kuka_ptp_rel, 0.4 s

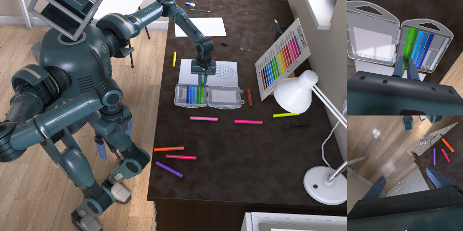R joints 114 52 -88 108 -69 105 -120, 400 -221 1064, -1 -1 -100, 0 100 -1, 110. L joints 76 91 -90 114 84 -77 143, 341 441 822, 0 0 -100, -87 -50 0, 12. Torso joints 328. Base. Camera 972 -772 1937, -39 60 -70, 83 55 1

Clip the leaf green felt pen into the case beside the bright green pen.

R: PTP_REL {A1 0.00, A2 -0.06, A3 -0.01, A4 -0.04, A5 0.00, A6 0.01, A7 0.02}
L: PTP_REL {A1 -0.93, A2 -0.33, A3 -0.63, A4 -0.94, A5 0.04, A6 1.40, A7 -0.44}
L: GRIP(6.6)
